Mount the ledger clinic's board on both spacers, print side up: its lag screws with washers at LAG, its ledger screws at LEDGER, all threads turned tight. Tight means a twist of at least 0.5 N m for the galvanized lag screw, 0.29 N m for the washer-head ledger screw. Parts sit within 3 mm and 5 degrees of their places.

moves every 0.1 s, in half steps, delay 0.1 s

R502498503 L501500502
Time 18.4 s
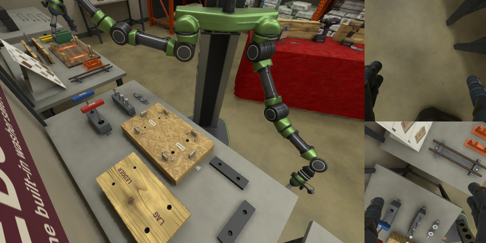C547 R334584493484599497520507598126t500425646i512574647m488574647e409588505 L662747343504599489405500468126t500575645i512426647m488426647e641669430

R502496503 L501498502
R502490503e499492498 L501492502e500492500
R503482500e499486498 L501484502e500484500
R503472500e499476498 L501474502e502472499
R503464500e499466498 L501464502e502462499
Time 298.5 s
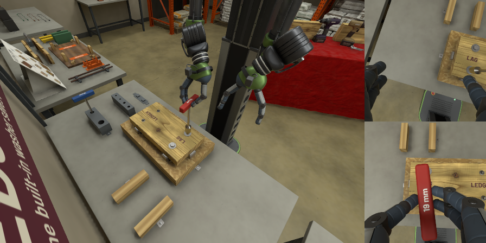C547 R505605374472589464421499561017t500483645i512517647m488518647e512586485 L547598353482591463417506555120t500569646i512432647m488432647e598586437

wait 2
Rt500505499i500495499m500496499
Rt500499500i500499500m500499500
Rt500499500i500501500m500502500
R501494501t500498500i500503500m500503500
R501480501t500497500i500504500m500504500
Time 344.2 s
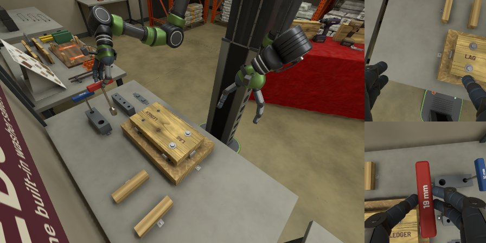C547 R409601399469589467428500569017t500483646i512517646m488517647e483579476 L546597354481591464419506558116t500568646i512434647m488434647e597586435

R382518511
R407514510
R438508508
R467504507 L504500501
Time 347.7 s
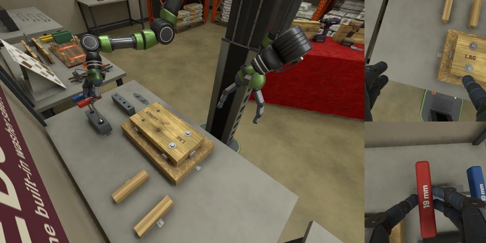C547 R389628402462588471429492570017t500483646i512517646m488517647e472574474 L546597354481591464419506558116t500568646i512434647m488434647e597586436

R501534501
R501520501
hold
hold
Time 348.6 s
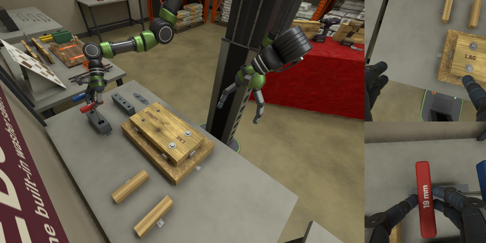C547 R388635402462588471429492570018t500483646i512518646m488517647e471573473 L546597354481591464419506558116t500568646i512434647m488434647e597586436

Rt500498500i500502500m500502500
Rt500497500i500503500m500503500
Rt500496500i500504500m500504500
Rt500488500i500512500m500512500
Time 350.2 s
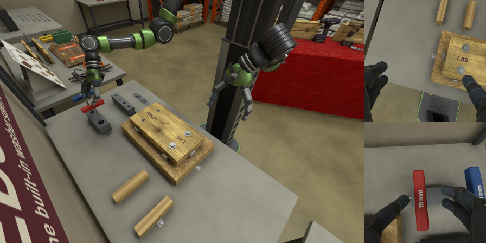C547 R386626404463588470428493569050t500466646i512533647m488533647e470573474 L535597357482591463418507557116t500568646i512434647m488434647e599586434

R414484584496498490500 L382498545499498501500
R416496583494498491500 L379498545
R430498571496498493500 L379498545500498503500
R449498553 L379498545
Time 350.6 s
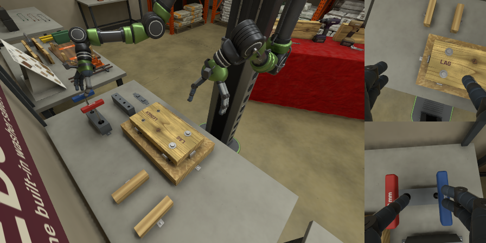C547 R374624415467589468427498568050t500466646i512533647m488533647e461568477 L517597364483591463418508556116t500568646i512434647m488434647e598587427

R471496534 L384498544
L388500543
L405500537
L426498530500498503500
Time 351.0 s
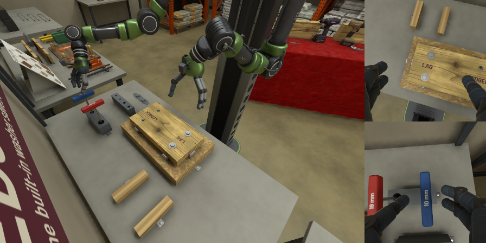C547 R368624421469589467427500568050t500466646i512533647m488533647e455564479 L499598370483591463417507556116t500568646i512434647m488434647e590587420

L455498519
hold
L493498504500500500500
hold
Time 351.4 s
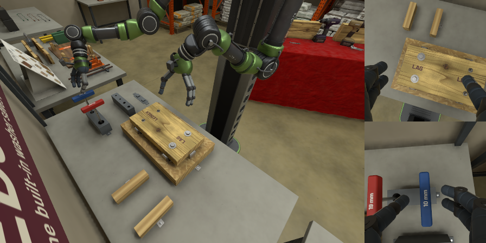C547 R368624421469589467427500568050t500466646i512533647m488533647e455564479 L491598373482591463417507555116t500568646i512434647m488434647e584587417

hold
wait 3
L504500499
L507500496
hold
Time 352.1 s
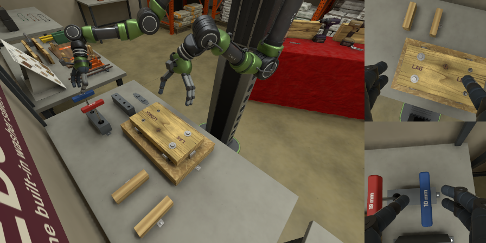C547 R368624421469589467427500568050t500466646i512533647m488533647e455564479 L490597373483591463417507555116t500568646i512434647m488434647e584587417

R503498500
hold
hold
R503512500499502499500t500503500i500497500m500497500
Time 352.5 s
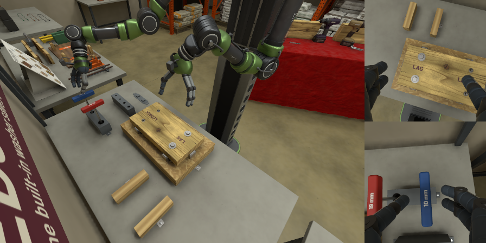C547 R368624421469589467427500568050t500466646i512533647m488533647e455564479 L491598373483591463417507555116t500568646i512434647m488434647e584587417

R503528500499504499500t500505500i500495500m500494500
R503544500t500506500i500495500
R506552500500504500500t500506500i500495500m500494500
R506548500t500506499i500496499m500496499
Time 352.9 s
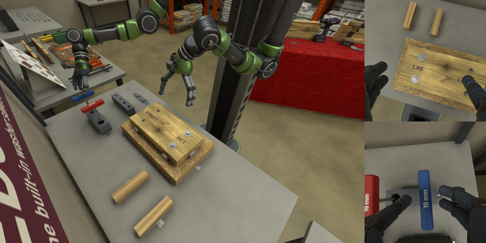C547 R368628421469589467428501569040t500471646i512529647m488528647e454563479 L491598373483591463417507555116t500568646i512434647m488434647e584587417

R506540500t500516495i500487497m500487497
R504524501t500501500i500498500m500499500
Rt500497501
hold
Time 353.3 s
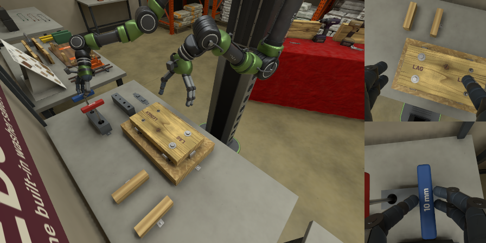C547 R368635421469589467428500570024t500480644i512521646m488521646e453562478 L491598373483591463417507555116t500568646i512434647m488434647e584587417

hold
R503498500
Rt500499500i500501500
hold
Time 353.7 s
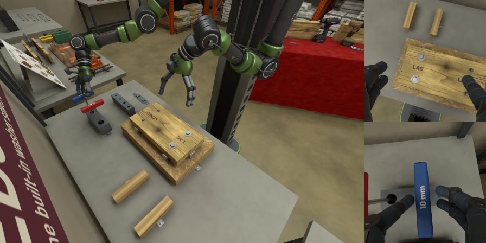C547 R368635421469589467428500570033t500474646i512524647m488525647e453562478 L491598373483591463417507555116t500568646i512434647m488434647e584587417

hold
hold
hold
hold
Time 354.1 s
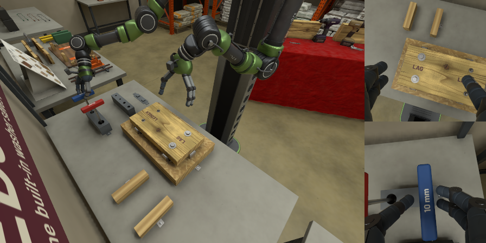C547 R368635421469589467428500570034t500474646i512525647m488525647e453562478 L491598373483591463417507555116t500568646i512434647m488434647e584587417

hold
hold
hold
hold
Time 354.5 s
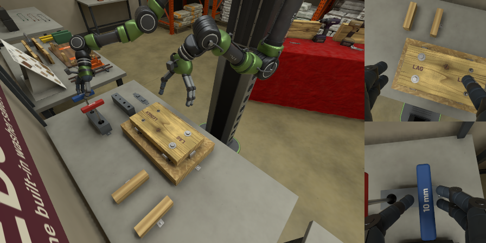C547 R368635421469589467428500570034t500474646i512525647m488525647e453562478 L491598373483591463417507555116t500568646i512434647m488434647e584587417

hold
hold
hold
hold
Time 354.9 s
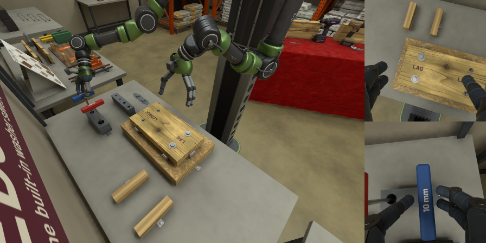C547 R368635421469589467428500570034t500474646i512525647m488525647e453562478 L491598373483591463417507555116t500568646i512434647m488434647e584587417

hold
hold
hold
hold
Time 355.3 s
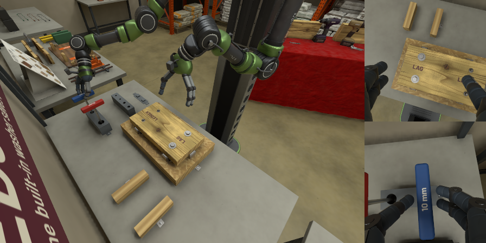C547 R368635421469589467428500570034t500474646i512525647m488525647e453562478 L491598373483591463417507555116t500568646i512434647m488434647e584587417

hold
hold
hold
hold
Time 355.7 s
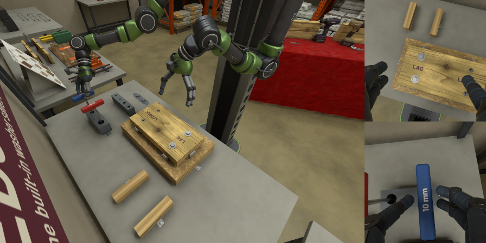C547 R368635421469589467428500570034t500474646i512525647m488525647e453562478 L491598373483591463417507555116t500568646i512434647m488434647e584587417

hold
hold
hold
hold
